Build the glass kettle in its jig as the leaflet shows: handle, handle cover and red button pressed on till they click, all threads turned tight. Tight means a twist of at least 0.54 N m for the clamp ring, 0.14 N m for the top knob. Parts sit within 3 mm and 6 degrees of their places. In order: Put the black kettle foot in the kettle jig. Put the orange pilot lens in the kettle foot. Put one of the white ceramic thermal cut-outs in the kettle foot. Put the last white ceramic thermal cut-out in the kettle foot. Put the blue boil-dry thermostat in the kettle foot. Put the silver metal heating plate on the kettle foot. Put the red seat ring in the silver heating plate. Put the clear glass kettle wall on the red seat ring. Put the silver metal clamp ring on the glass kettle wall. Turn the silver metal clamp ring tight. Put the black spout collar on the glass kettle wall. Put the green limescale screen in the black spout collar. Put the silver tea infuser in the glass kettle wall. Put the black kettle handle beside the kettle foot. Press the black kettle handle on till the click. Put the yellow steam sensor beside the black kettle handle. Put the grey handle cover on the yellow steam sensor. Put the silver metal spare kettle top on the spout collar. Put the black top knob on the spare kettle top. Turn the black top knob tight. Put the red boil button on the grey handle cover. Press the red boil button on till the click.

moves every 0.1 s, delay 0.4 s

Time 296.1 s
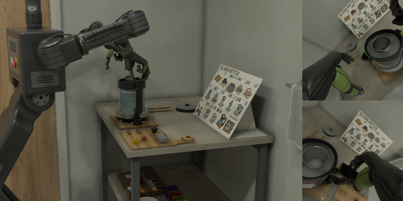C514 R485598747499600503595500530027t516526624i525568625m506568625r490542556l478541551e484530667 L455594805500600500401500485082t515502625i524404625m506405626r490460566l479461559e369587812

R500500500
hold
hold
hold
R500499499
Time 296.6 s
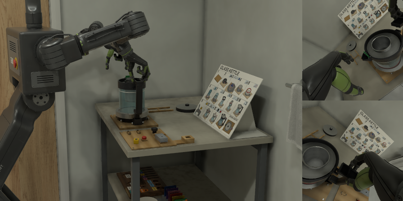C514 R485599749499600502596500530027t516526624i525568625m506568625r490542556l478541551e484531669 L455594806500600500401500485082t515502625i524404625m506405626r490460566l479461559e369587812

R501500499t504541481i496476492m500480492r500501499l500501500
R500502498
R499503498
R499504498
R498505499499500499500
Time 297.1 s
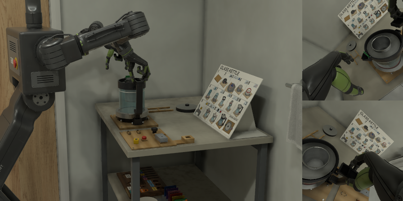C514 R486599749499600503596500530027t516526624i525568625m506568625r490542556l478541551e484531669 L455594805500600500401500485082t515502625i524404625m506405626r490460566l479461559e369587812

R500499499500500500500
Rt508541481m497479491
hold
R499499498
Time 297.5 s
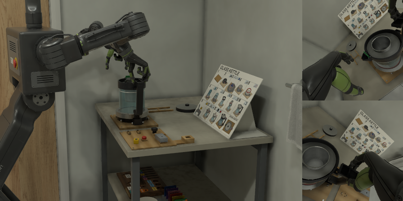C514 R486600749500600503596499529027t513526624i525567626m508569625r490543556l478542551e484532669 L455594805500600500401500485082t515502625i524404625m506405626r490460566l479461559e369587812

Rt509541481
hold
hold
R499498499500503499500
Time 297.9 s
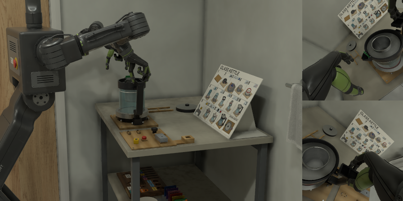C514 R486600749499600503596500530027t513526624i525567626m507569626r490543556l478542551e484532669 L455594806500600500401500485082t515502625i524404625m506405626r490460566l479461559e369587812

R499495500499506498500
R498495500
hold
hold
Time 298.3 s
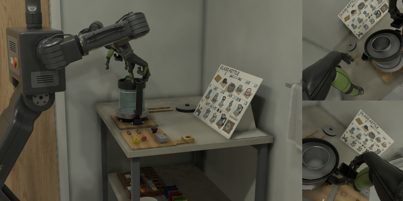C514 R486600749499600503596500529027t517525624i525568626m506568625r490543556l478542551e484532669 L455594805500600500401500485082t515502625i524404625m506405626r490460566l479461559e369587812

R500498498500500500500
hold
hold
R499499499
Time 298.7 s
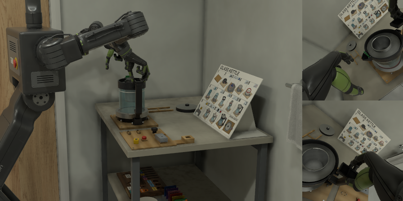C514 R485599749501600502597498524027t517525624i525568626m506567625r490543556l478542551e483531671 L455594806500600500401500485082t515502625i524404625m506405626r490460566l479461559e369587812

R499501499t504541481i496476491
R499503498
R499504498
R499504498
